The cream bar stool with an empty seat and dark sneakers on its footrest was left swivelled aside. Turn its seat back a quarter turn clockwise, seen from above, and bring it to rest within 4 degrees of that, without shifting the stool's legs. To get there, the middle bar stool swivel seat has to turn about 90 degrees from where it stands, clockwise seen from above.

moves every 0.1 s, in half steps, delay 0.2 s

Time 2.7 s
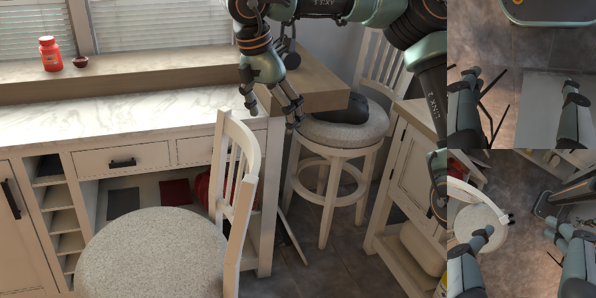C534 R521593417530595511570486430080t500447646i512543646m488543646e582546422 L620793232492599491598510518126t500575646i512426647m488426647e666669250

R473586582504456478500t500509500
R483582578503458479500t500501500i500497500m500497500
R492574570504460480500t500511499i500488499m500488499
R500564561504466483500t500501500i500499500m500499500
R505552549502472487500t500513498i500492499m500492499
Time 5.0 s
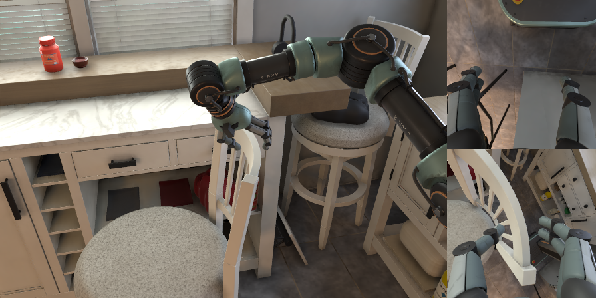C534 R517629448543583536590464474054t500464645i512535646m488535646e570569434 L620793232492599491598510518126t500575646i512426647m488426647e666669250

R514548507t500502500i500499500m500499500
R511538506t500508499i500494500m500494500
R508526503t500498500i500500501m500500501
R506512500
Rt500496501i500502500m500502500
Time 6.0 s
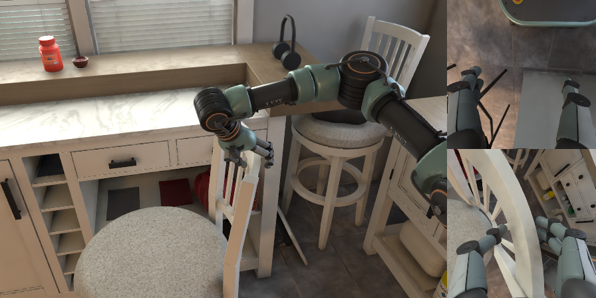C534 R519642450543583536590464474042t500469646i512529647m488529647e572582439 L620793232492599491598510518126t500575646i512426647m488426647e666669250

Rt500505500i500495500m500495500
Rt500505500i500495500m500495500
Rt500505500i500495500m500495500
Rt500500499i500495500m500495500
Rt500499500i500495500m500495500
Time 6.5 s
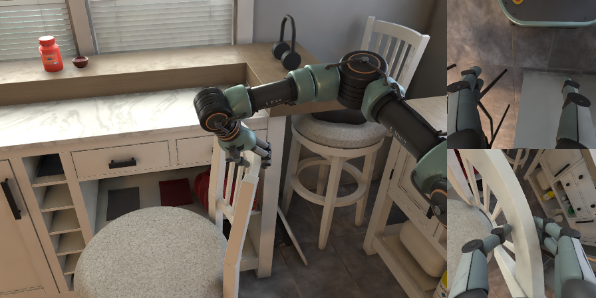C534 R519642450543583536590464474030t500476646i512522647m488522647e572582439 L620793232492599491598510518126t500575646i512426647m488426647e666669250

Ri500495500m500495500
Ri500495500m500495500
Ri500494500m500494500
Rt500504499i500498499m500498499
Rt500510497i500494497m500494497
Rt500516494i500490495m500490495
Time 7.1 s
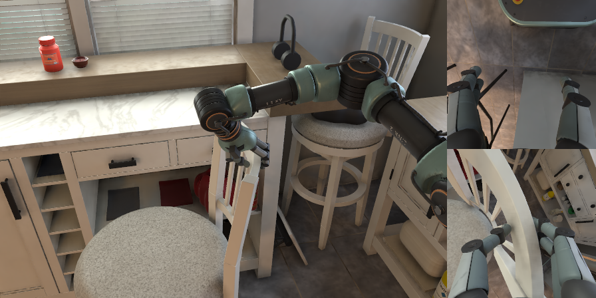C534 R520642450543583536590464473024t500475646i512516647m488516647e572582439 L620793232492599491598510518126t500575646i512426647m488426647e666669250

Rt500517494i500488495m500488495
Ri500487495
Rm500488495
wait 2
R501496486500506500500
R498496467500512500500
R493496443500522497500
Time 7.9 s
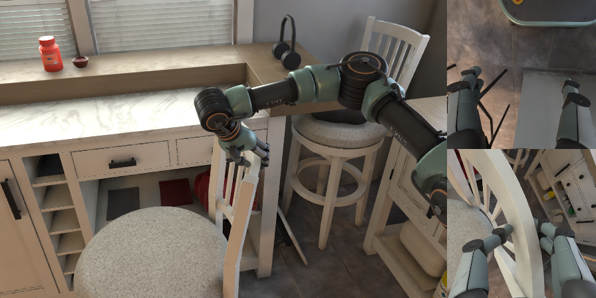C534 R520642450543583536590465473021t500477645i512516646m488516646e572581439 L620793233492599491598510518126t500575646i512426647m488426647e666669250

R487496421499530498500
R480496409497536500500
R473496404496538501500
R466496405493538504500
R460496408490540504500
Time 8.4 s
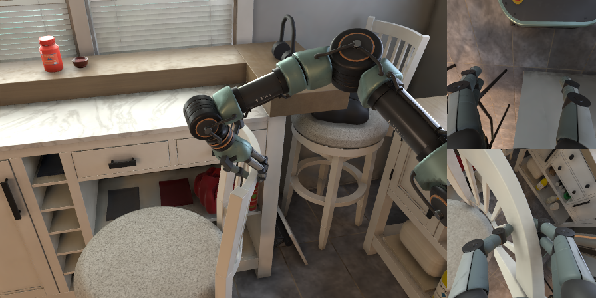C534 R517642433551583524581464453021t500477645i512516646m488516646e559563425 L620793232492599491598510518126t500575646i512426647m488426647e666669250

R454496413487540506500
R448496418485538507500
R443496422485536510500
R440496428484536512500
R438496435482536516500
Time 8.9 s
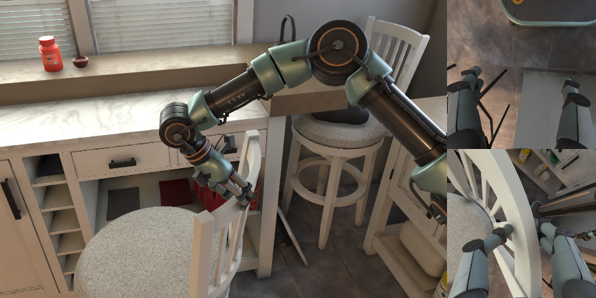C534 R505642410551586499563462432021t500478645i512516646m488516646e546558410 L620793232492599491598510518126t500575646i512426647m488426647e666669250

R439496442482534519500
R436496447483532520500
R437496452483530520500t500513496m500486495
R435496456484530522500
R433496460484530524500
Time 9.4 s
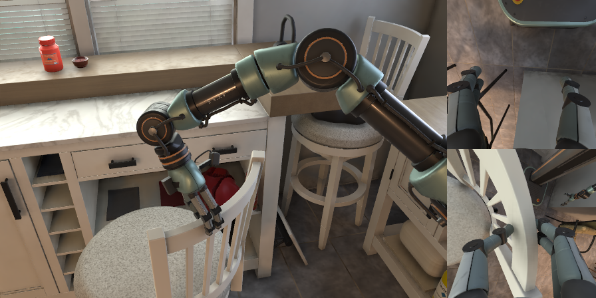C534 R488642393534591475546461420020t500479644i512516646m488516647e541559404 L620793232492599491598510518126t500575646i512426647m488426647e666669250

R434496467485528526500
R435496471488528529500
R435496474489528530500
R436498478489526530500
R437498483491524532500
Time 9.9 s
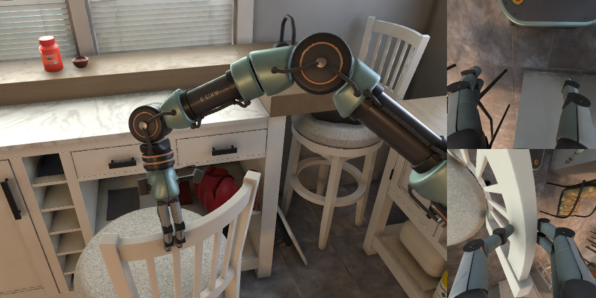C534 R470642384505592460533461414020t500479644i512516646m488516647e541559403 L620793232492599491598510518126t500575646i512426647m488426647e666669250

R440498486491524532500
R440498489493522532500
R442498492495520531500
R452498494498518528500t500511497i500487495m500485493
R462498496498516525500
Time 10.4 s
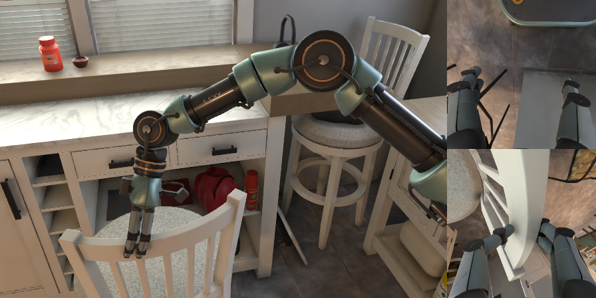C534 R453642380472586457524463410019t500480644i512516646m488516647e541558403 L620793232492599491598510518126t500575646i512426647m488426647e666669250

R472498498499512520500
R480498499499508514500
R489496499499504508500
R496496498
hold
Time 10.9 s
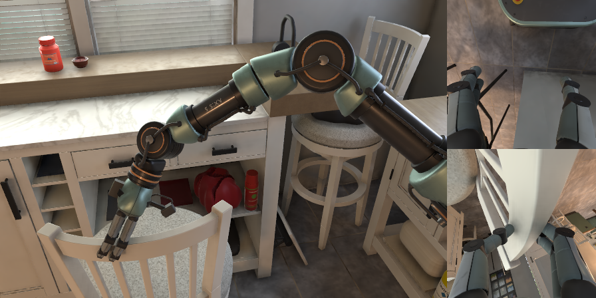C534 R443643380453580462519467408019t500479644i512515646m488515647e541558403 L620793232492599491598510518126t500575646i512426647m488426647e666669250

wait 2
Rt500506499i500494498m500492497
Rt500501500i500499500m500501500
Rt500499500i500501500m500502500
Rt500497500i500503500m500503500
Rt500496500i500504500m500503500
Rt500492500i500511500m500511499
